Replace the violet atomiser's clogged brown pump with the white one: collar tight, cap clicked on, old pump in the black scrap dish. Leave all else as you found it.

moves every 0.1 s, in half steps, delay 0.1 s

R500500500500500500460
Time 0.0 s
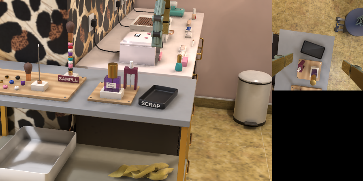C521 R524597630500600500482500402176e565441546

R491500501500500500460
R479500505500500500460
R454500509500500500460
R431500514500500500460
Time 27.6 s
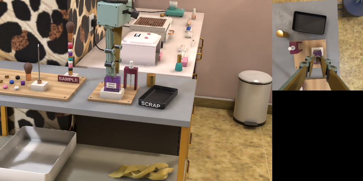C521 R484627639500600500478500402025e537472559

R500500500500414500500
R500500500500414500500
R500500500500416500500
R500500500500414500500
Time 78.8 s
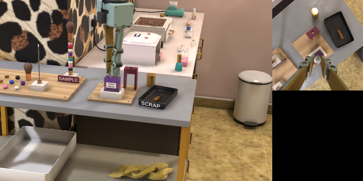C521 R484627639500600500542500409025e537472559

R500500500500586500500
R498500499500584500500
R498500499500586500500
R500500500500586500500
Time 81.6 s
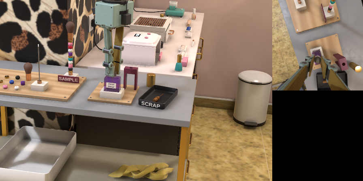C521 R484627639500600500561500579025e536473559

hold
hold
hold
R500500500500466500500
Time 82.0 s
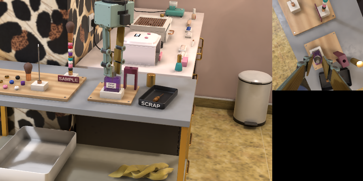C521 R484627639500600500566500575036e537473559

R500500500500430500500
R500500500500414500500
R500500500500414500500
R500500500500414500500
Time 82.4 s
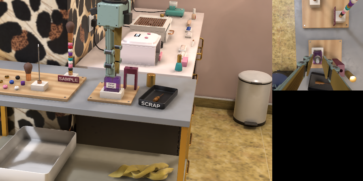C521 R484627639500600500525500597036e536473559

R500500500500414500500
R500500500500414500500
R500500500500414500500
R500500500500414500500
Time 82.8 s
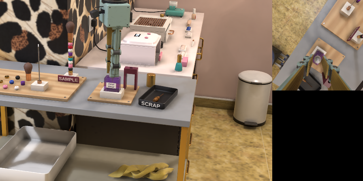C521 R484627639500600500456500590036e536473559

R500500500500414500500
R500500500500414500500
R500500500500414500500
R500500500500414500500
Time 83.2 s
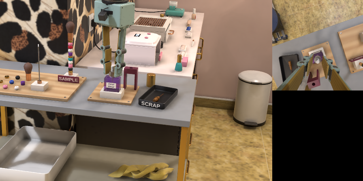C521 R484627639500600500416500554036e536473559

R500500500500414500500
R500500500500414500500
R500500500500414500500
R500500500500414500500
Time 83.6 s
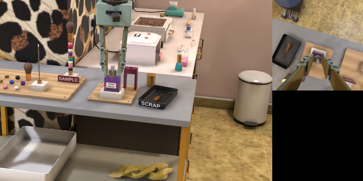C521 R484627639500600500401500487036e537473559

R500500500500414500500
R500500500500414500500
R500500500500414500500
R500500500500416500500
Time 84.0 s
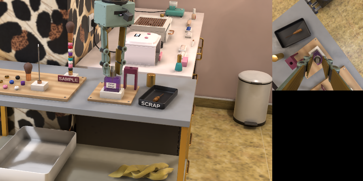C521 R484627639500600500422500437036e537473559

R500500500500416500500
R500500500500414500500
R500500500500414500500
R500500500502414501500
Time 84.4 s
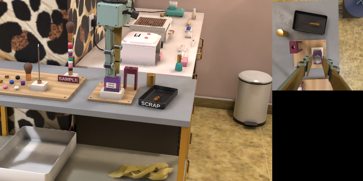C521 R484627639500600500481500402036e536473559

R500500500502414501500
R500498500500414500500
R500498500500414500500
R500500500500414500500
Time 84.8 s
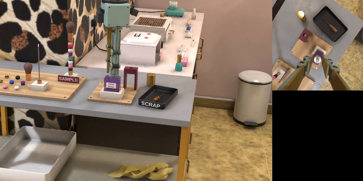C521 R484627639500600500534500406036e537472559

R500500500500414500500
R500502500500414500500
R500500500500414500500
R500500500500434500500
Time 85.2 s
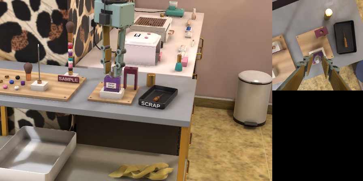C521 R484627639500600500587500451036e537473559

R500500500500466500500
hold
hold
R500500500500502500464
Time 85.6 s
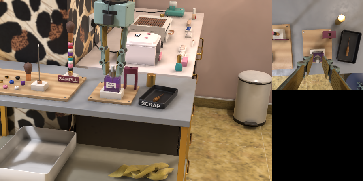C521 R484627639500600500594500465036e537473559

hold
hold
hold
hold
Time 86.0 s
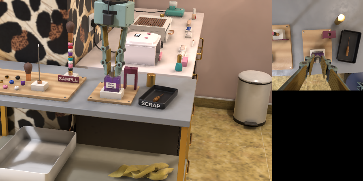C521 R484627639500600500593500464025e537473559

hold
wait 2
R500500500500534500500
R500500500500570500500
R500500500500588500500
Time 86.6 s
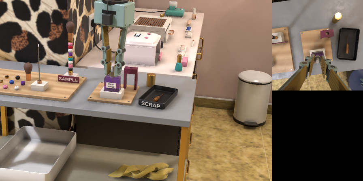C521 R484627639500600500582500443025e537473559

R500500500500586500500
R500500500500586500500
R500500500500586500500
R500500500500586500500
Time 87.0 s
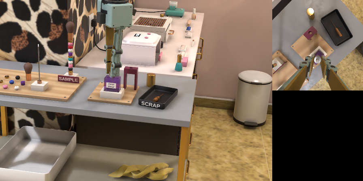C521 R484627639500600500533501406025e537472559

R500500500498586499500
R500500500498586499500
R500500500500586500500
R500500500500586500500
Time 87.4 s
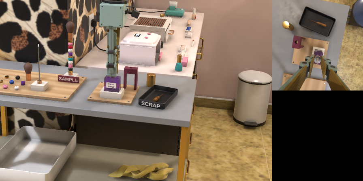C521 R484627639500600500479500402025e536473559

R500500500500486500500
hold
hold
hold
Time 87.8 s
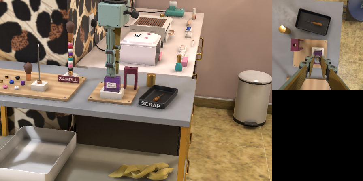C521 R484627639500600500478500402025e536473559

hold
R500500500500534500500
R500500500500568500500
R500500500500582500500
